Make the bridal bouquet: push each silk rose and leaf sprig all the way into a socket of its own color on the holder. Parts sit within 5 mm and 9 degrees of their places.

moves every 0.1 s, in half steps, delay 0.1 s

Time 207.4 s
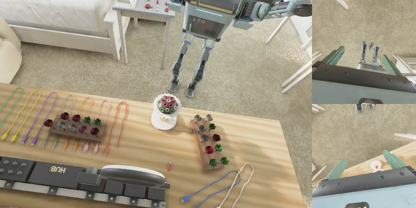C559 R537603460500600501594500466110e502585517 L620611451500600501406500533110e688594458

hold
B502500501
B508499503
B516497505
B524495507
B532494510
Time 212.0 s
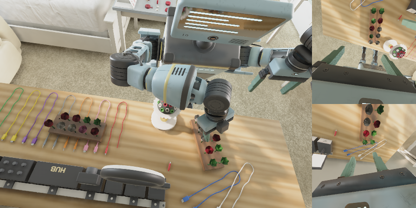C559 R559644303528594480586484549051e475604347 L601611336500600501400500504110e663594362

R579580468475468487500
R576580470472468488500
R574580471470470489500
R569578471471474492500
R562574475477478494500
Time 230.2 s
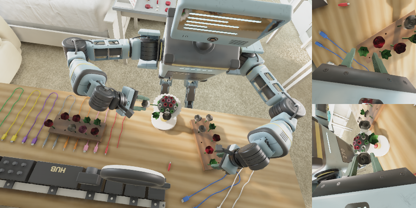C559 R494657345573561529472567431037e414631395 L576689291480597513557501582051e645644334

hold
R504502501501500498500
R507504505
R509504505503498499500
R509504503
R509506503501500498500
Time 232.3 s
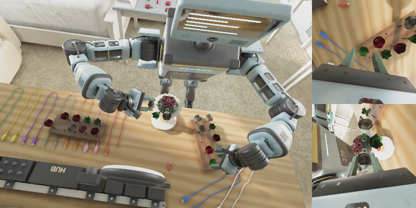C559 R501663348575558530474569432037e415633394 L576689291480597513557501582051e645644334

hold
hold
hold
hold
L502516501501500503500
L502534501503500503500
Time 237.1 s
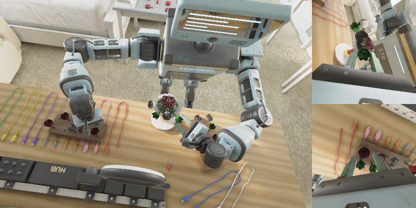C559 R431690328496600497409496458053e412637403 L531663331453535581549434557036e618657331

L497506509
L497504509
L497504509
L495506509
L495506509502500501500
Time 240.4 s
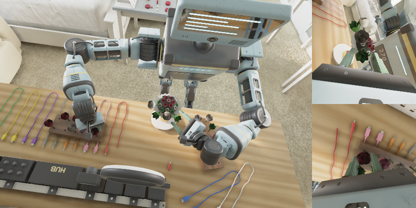C559 R430699327496600495409494458036e411640404 L529665334453534581550434556054e619660331

R504456501 L516484467498500499500
R512434502 L534488457490498499500
R522418503 L551500452480496495497
R545410503504500499500 L563512454467494493500
R567410502506500500500e514458460 L568524458456494491500e569468503
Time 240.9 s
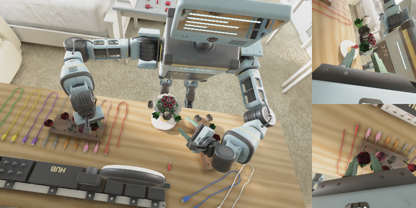C559 R434683328496600495409495459036e412638404 L538664324452543576547439564051e621656331

R584414502511500504500e521446446 L569528461452494492500e575464505
R592420503515500505500e532438433 L570532463450494491500
R599428503518500504500 L569534465451494489500
R601432503520502505500 L569536467451494487500
R605438503521502505500 L566540468452496485500
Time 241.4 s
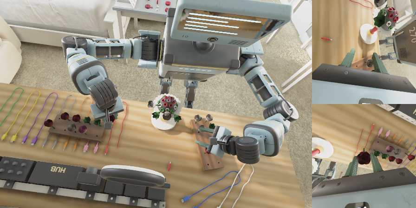C559 R458661328493599508409497458036e418623389 L556672314454576546538471588051e641648333

R607442503520500505500 L564542467454498486500
R609446504520500505500e574442433 L557546471460498488500
R611448505520502505500e581442437 L548548479470498489500
R612450507520502505500e589450440 L532544488483498494500
R612456507520500505500e594458444 L515536493
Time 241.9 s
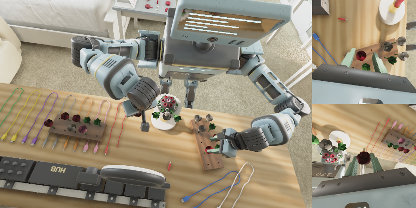C559 R488645329488596526409500459036e437608369 L571684306462592514534500594051e656648338

R613464510520500505500e596466449 L505524498
R616470515518500504500e600466457 L503508499
R611484522516502503500e593476465
R601500527514502503500e579488473
R574524532510500501500
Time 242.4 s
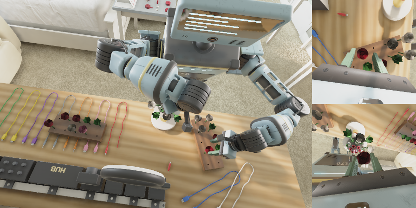C559 R519637333484590541409502459036e464598356 L573689306462592513534500594051e658650340

R545542535 L498498499
R517546529
R503540522
R498522512
hold
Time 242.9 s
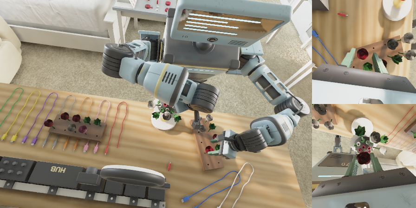C559 R527647341483588544409503459036e469600353 L573688306463592513534500594051e658650340

hold
R500500500
R499504502
R499508504497500501500
R498510506
R498510506
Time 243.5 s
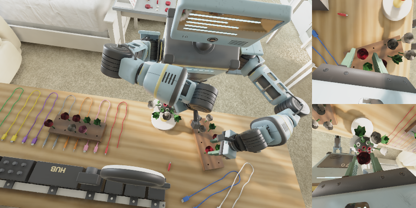C559 R527649341483589543409502459036e468600353 L573688306462592513534500594051e658650340

R498510506
R498510506
R499510504
R499510504
R499510504
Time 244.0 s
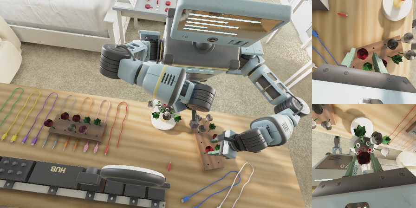C559 R527651343483589543409502459036e467601353 L573688306462592513534500594051e658650340

R496510505
R496510505502500501500
R498510506
R501510504
R499510504
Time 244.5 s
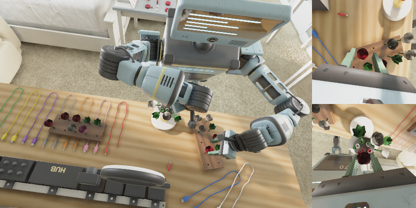C559 R526654344482588544409502459036e466602352 L573688306462592513534500594051e658650340

R498510506
R498510506
R499510504
R500500500
hold
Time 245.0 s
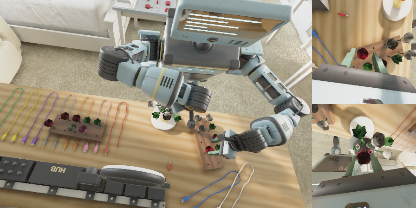C559 R526656345483588544409502459036e465603352 L573688306462592513534500594051e658650340

hold
hold
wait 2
L500518500
L501536498
L501540498
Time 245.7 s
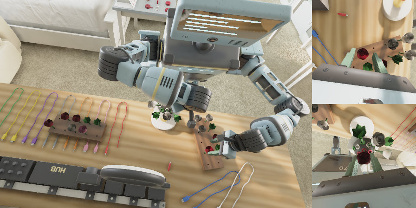C559 R526656345483588544409502459036e465603352 L573690306462592513534501594051e658651340

L498534499
L498524499
R500500500500500500518 L500514500498500499480
hold
hold
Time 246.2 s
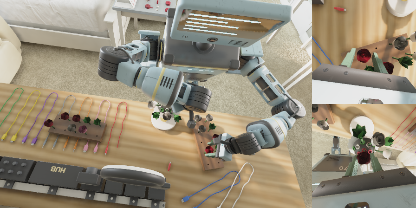C559 R526656345483588544409502459041e465603352 L573698305463592513534501594043e658655340

hold
R501498498 L500498500
R504480489 L500480500500500500494
R505460480 L500460500
R495444473492498497500 L498440506
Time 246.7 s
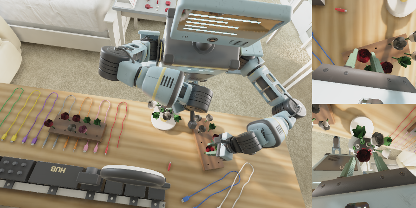C559 R526653343483588544409502459054e466603352 L573695305463592512534501594037e658654340

R478442467480498495497 L493428514e498460495
R441462475467498493500 L482418534502506501500
R405488488457496489500e391492568 L470414551501514504500
R389508497451496487500e369518579 L456416565498528512500
R389520502451496487500e365554578 L451420574497542520500
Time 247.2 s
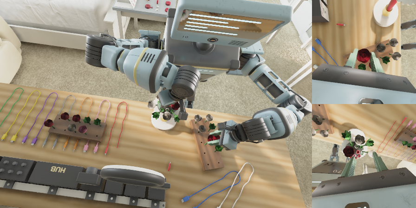C559 R511644337488598518410497457051e454598361 L568674314461591515540503591037e657645339

R397522502453496488500e377580573 L449426580495550526500
R404520500457496489500e396580580 L448430581494550530500
R415514500465498492500e419568580 L445434585494548530500
R425508501475498493500e440564568 L443438584492546529500
R439504500486498497500 L445446578490542528500
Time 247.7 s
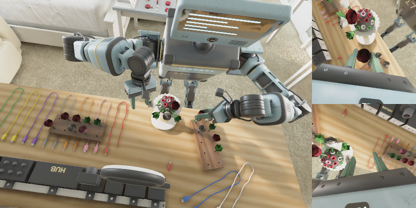C559 R485649338498598479410489457051e423616383 L553654336450581530573522564037e651642336

R454504499 L448456571493536527500
R475502498 L453468562495524520500
L458480553498512512500
L465496539
L472508524499502502500e480494495
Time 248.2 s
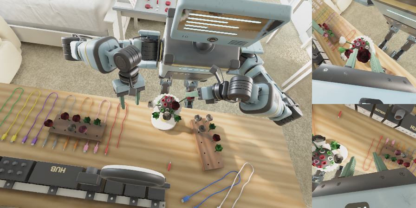C559 R477650338499597475411488457051e417624391 L540645354444573538581539544037e640642332

L486508510
hold
hold
L500502500
L497506501
L496508501
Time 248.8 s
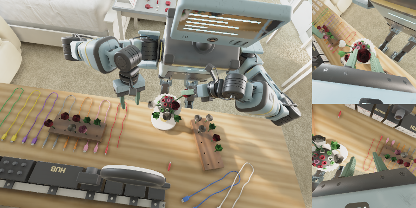C559 R477650338499597475410488457051e417624391 L538647356444573538581539544037e638642332

L494508500
L494510500
L494510500
L496510501
L496510501
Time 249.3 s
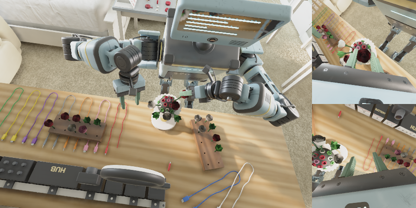C559 R477650338499597475410488457051e417624391 L536649356444573538581539544037e637643331

L496510501
L496510501
L496510501
L496510501
L496510501
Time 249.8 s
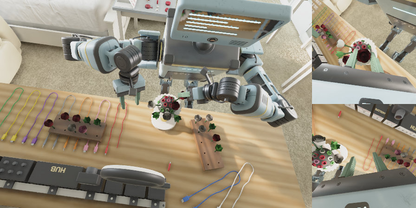C559 R477650338499597475410488457051e417624391 L535652356444573538581539544037e636645331

L496510501
L496512501500500500500
L496512501
L496510501
L496510501500500500500
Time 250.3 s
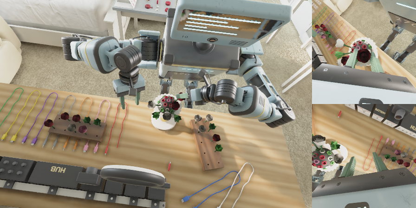C559 R477650338499597475410488457051e417624391 L533655356443573538580540544037e635647331

L500500500
hold
hold
hold
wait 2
L500500500500500500515
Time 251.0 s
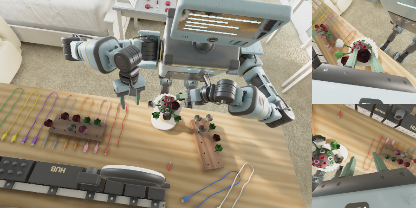C559 R477650338499597475410488457051e417624391 L533655356443573538580540544037e635647331

hold
hold
hold
hold
L504492499
L511478498
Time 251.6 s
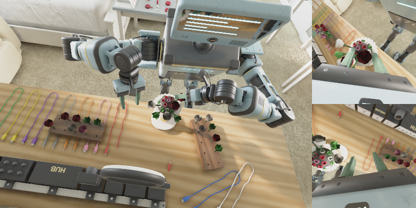C559 R477650338499597475410488457051e417624391 L533655356443573538580540544052e635647331

L518466498
L520462498
L520464498
L516468497
L511478498
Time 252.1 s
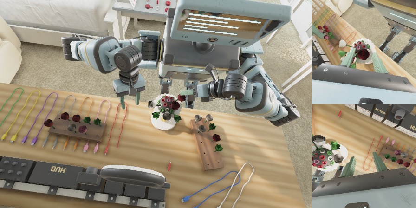C559 R477650338499597475410488457051e417624391 L538646355443573538580540544052e638643332

hold
hold
hold
B497498501
B491494502
B482487504
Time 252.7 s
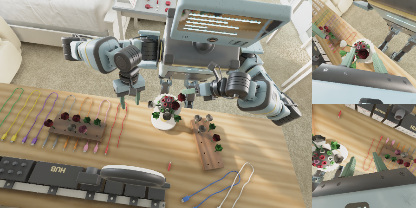C559 R477650338499597476411488457051e417624391 L539644355443573538580540544052e638642332

B472481506
B464475508
B458471509
B454468510
B451466510
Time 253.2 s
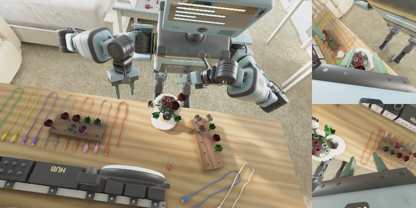C559 R469650353499597476412488455051e408624404 L531644371442573536579540546052e630642351

B450465511
B450465511
B453467510
B457470509
B463474508
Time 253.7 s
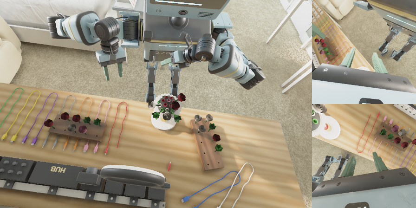C559 R454649377501597475413488451051e392624426 L515644398441573534577540549052e616642381

B470479507
B478485505
B487491503
hold
hold
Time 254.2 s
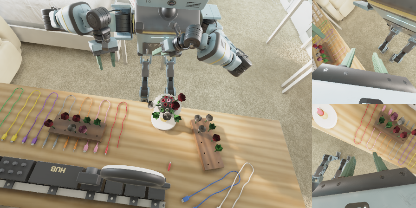C559 R446649390501597475415488449051e382624437 L506644413440573532576540551052e607642398

R497512480501496503500 L515506480 B500500500
R490524463500488506500 L530508464501496498500
R484534448501472515500 L541508449502490494500
R480540436503456527500 L552508436505482491500
R478544424505444534500 L564510421507470486500
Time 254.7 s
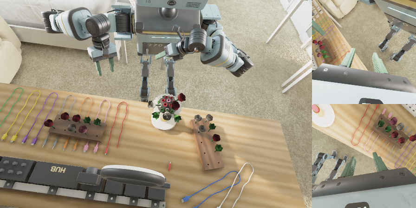C559 R444654383498597476421484440051e383625434 L512645406440574531575538554052e611643399

R476546422508438537500e526500456 L572508411509458480500e546478520
R476548422512434538500e531498454 L575508407512450479500e546470525
R475548421514434539500 L575510406511446481500
R476550422517434538500 L576514404508446482500
R476550422519436536500 L576516404508444484500
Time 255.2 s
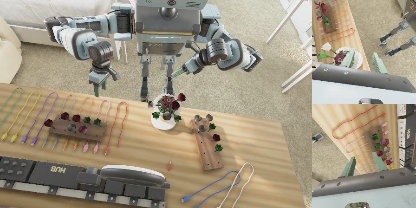C559 R437667362479596480475474407051e390626422 L531648382444581515553521582052e623639405

R478552424522436535500 L574518403509444486500
R478554429524440534500 L574520403508442488500e517486512
R481554438520452528500e539508463 L572524402506442489500
R487552451514466520500 L570524404505442491500
R492546468507482509500 L570530404504442495500
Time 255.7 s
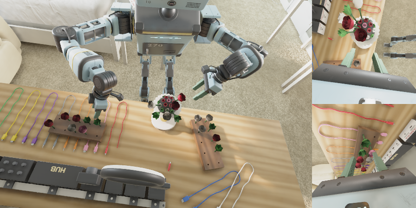C559 R431682343461591483533496406051e401629410 L551653355452588494505509599052e628636409

R496540482 L568534403503442497500
R499522491500498500500 L567540405503442499500
L563544405499440502500e495504496
R500500500 L560552407499440504500
L557556410496444505500
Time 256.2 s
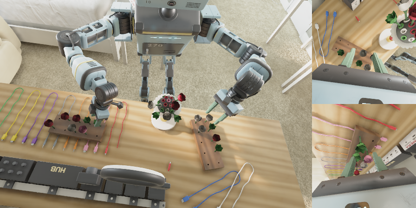C559 R430690338459590483541502409051e404632407 L570663330463589474452505587052e627638408

L552564419496452505500
L544564429496460505500
L532562444496472505500
L523560457497484503500
L512552472
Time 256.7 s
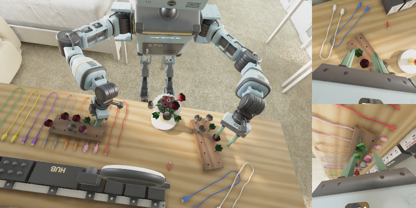C559 R430690338459590483541501409051e404632407 L584679309473587460420503560052e622644404

L505544485
L502524494
hold
hold
L498500499
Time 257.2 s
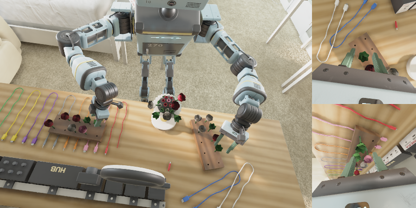C559 R430690338459590483541501409051e404632407 L586689305473587458419503558052e619649403

R500502500 L499500497500498500500
R497516503499500502500 L500500500
R495530507
R497536508
R499534504502500501500
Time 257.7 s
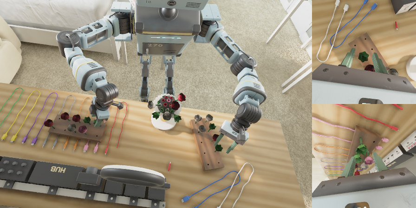C559 R429693339458589483541501409051e404634407 L586689305474587458418503558052e620649403

R499524502
R500514500500500500481
hold
hold
hold
